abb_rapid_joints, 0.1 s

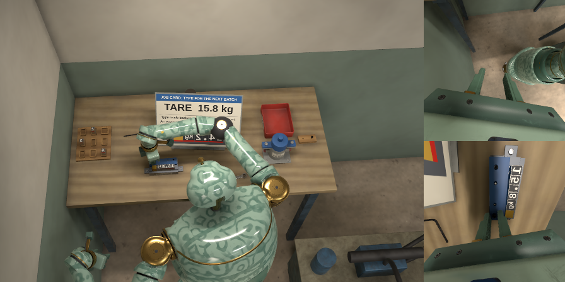R joints 114 -4 -99 68 -108 102 138, 533 72 53, -1 0 -100, -99 16 1, 16. L joints 119 134 -97 139 -106 100 -74, 258 419 45, 26 -34 -90, -75 -66 3, 41. Torso joints 208. Base. Camera -379 330 1841, 42 -26 -87, -48 -88 2
T_ROB_R: MoveAbsJ [114.1,-3.9,-99.3,68.5,-108.4,101.8,138.4], vmax, fine, tool0;
T_ROB_R: g_MoveTo 15.7;
T_ROB_L: MoveAbsJ [119.5,134.4,-96.5,138.9,-105.7,100.3,-73.7], vmax, fine, tool0;
T_ROB_L: g_MoveTo 40.6;
Set_torso [208.2];
Set_base [0.0,0.0,0.0];

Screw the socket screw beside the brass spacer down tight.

T_ROB_R: MoveAbsJ [115.3,-4.3,-101.1,68.2,-105.9,100.5,111.5], vmax, fine, tool0;
Set_base [0.1,0.1,0.0];
